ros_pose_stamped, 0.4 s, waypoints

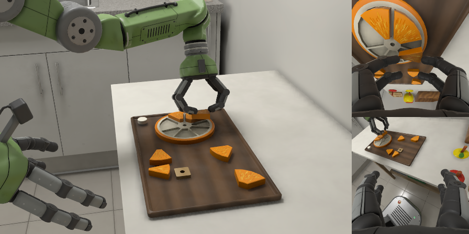R 333 -45 173, 53 57 -63, 65 -75 -13, 126, tips 18 -74 147, 18 74 147, -18 74 147, -18 -74 147. L 539 404 61, 10 -39 -91, 97 24 0, 39, tips 18 28 131, 18 -28 131, -18 -24 130, -18 24 130. Camera 522 -519 518, -5 89 -45, 100 4 -2
right_pose: {position: {x: 0.3327, y: -0.0445, z: 0.1734}, orientation: {x: -0.856, y: -0.290, z: -0.377, w: 0.204}}
right_gripper: {position: 0.1261}
right_thumb: {thumb_x: 0.0184, thumb_y: -0.0738, thumb_z: 0.1467}
right_index: {index_x: 0.0184, index_y: 0.0737, index_z: 0.1467}
right_middle: {middle_x: -0.0184, middle_y: 0.0737, middle_z: 0.1467}
right_ring: {ring_x: -0.0184, ring_y: -0.0736, ring_z: 0.1467}
left_pose: {position: {x: 0.5392, y: 0.4045, z: 0.0613}, orientation: {x: 0.603, y: 0.771, z: -0.127, w: 0.164}}
left_gripper: {position: 0.0394}
left_thumb: {thumb_x: 0.0184, thumb_y: 0.0276, thumb_z: 0.1310}
left_index: {index_x: 0.0184, index_y: -0.0278, index_z: 0.1312}
left_middle: {middle_x: -0.0184, middle_y: -0.0238, middle_z: 0.1299}
left_ring: {ring_x: -0.0184, ring_y: 0.0239, ring_z: 0.1297}

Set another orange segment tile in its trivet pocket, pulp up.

right_pose: {position: {x: 0.3326, y: -0.0449, z: 0.1734}, orientation: {x: -0.855, y: -0.290, z: -0.377, w: 0.204}}
left_pose: {position: {x: 0.5376, y: 0.4073, z: 0.0561}, orientation: {x: 0.618, y: 0.758, z: -0.129, w: 0.162}}
left_gripper: {position: 0.0247}
left_thumb: {thumb_x: 0.0184, thumb_y: 0.0254, thumb_z: 0.1301}
left_index: {index_x: 0.0184, index_y: -0.0253, index_z: 0.1302}
left_middle: {middle_x: -0.0184, middle_y: -0.0248, middle_z: 0.1299}
left_ring: {ring_x: -0.0184, ring_y: 0.0249, ring_z: 0.1297}
